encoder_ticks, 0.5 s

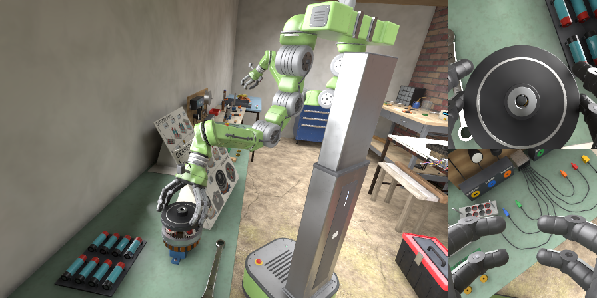R joints -11 11 61 65 138 122 -132, 665 -80 399, 61 11 -78, 19 -98 1, 27, tips 18 -21 131, 18 21 130, -18 21 131, -18 -22 131. L joints 97 -3 40 69 143 87 -95, -36 743 137, -26 50 -83, 89 46 0, 97, tips 19 57 147, 18 -56 146, -18 -65 145, -18 65 145. Torso joints 815. Base. Camera -547 990 564, 74 -57 -36, -58 -81 8
1918,2176,2737,2791,3613,3434,547,27,18,-21,131,18,21,130,-18,21,131,-18,-22,131,3153,2009,2501,2834,3673,3041,963,97,19,57,147,18,-56,146,-18,-65,145,-18,65,145,815,0,0,2048

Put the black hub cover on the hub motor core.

1919,2175,2737,2791,3614,3433,546,27,18,-22,131,18,21,130,-18,21,130,-18,-21,131,3154,2021,2457,2810,3697,2970,1002,97,19,56,146,18,-56,146,-18,-15,143,-18,15,143,815,0,0,2048
